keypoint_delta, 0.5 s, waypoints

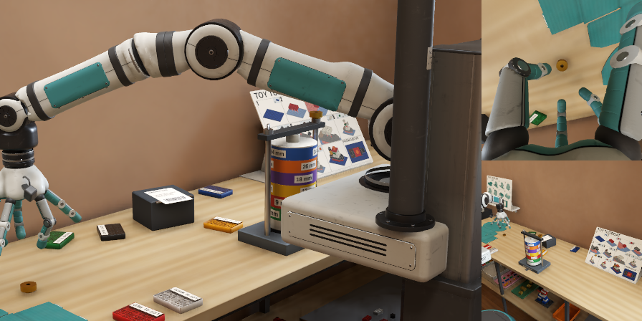R -422 535 1476, 1 100 0, -88 1 47, 65, tips 0 -41 146, 113 -37 129, 24 33 147, -24 33 146, -113 -37 129. Base. Camera 646, 0 25 97, 100 0 0

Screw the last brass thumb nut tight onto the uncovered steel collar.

R500529500500500501498499497t500501500i501500499m499499500r501499500l500500500 B500500500
